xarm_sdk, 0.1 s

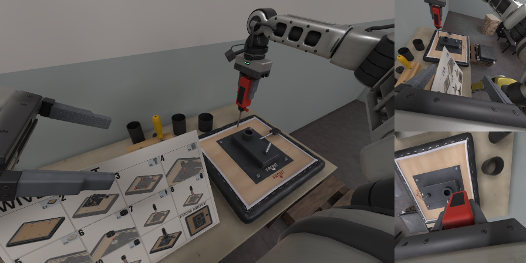R 475 -439 1001, 0 1 -100, 100 4 0, 42. L 308 5 1107, -6 -81 -58, -100 7 0, 110. Base. Head -29 41. Camera 114 -41 1264, 66 -36 -66, -48 -88 0
right.set_servo_cartesian([474.6, -439.1, 1001.0, -179.9, -0.4, 92.3])
right.set_gripper_position(323)
left.set_servo_cartesian([308.1, 5.1, 1106.8, 179.6, -54.5, -93.8])
left.set_gripper_position(850)
base.move(0.0, 0.0, 0.0)
head.move(-28.9, 41.5)

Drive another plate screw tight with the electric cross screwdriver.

right.set_servo_cartesian([475.0, -494.1, 1000.0, -180.4, -0.1, 91.3])
right.set_gripper_position(246)
left.set_servo_cartesian([308.1, 5.5, 1106.7, 179.6, -54.6, -93.9])
base.move(-0.1, 0.0, 0.0)
head.move(-29.0, 41.4)
